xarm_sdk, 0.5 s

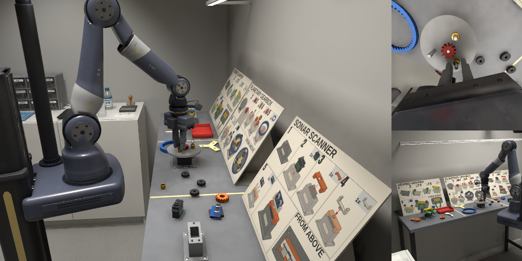R 392 8 89, -1 0 -100, 47 -88 0, 23. Base. Camera 71 -1026 529, 33 88 -33, 94 -35 -1
arm.set_servo_cartesian([391.8, 7.9, 89.4, -179.8, 0.4, 28.2])
arm.set_gripper_position(175)
base.move(0.0, 0.0, 0.0)

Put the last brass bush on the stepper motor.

arm.set_servo_cartesian([369.4, -20.4, 133.9, -179.9, 0.3, 21.2])
arm.set_gripper_position(252)
base.move(0.0, -0.1, 0.0)
